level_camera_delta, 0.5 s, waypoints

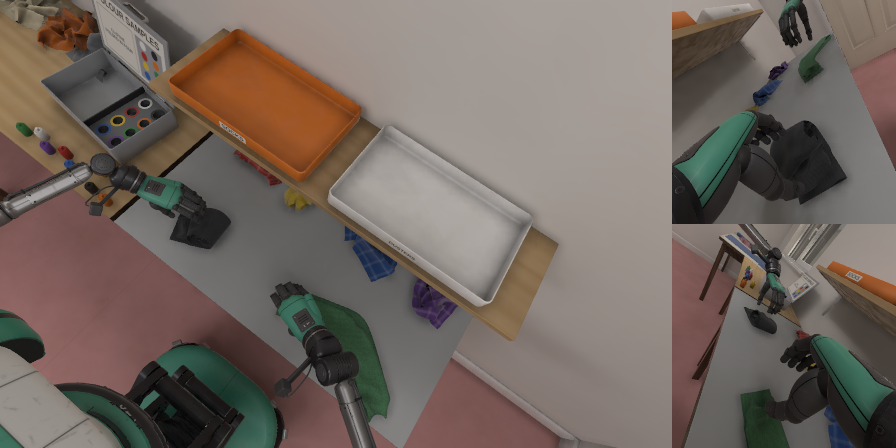R -21 855 148, -18 94 29, -53 -34 78, 60, tips 15 9 124, 21 84 125, 4 85 125, -13 85 122, -28 86 110. L -304 916 401, 30 95 -8, -93 30 23, 73, tips 15 -3 124, 21 -91 126, 4 -91 125, -13 -92 122, -28 -92 108. Base. Camera 978, 10 91 40, 99 -11 0

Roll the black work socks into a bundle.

R500500500500500500501t500500500i500500500m500500500r500500500l500500500 L530454495519521556523t500511500i500489500m500489500r500489500l500491496 B500500500
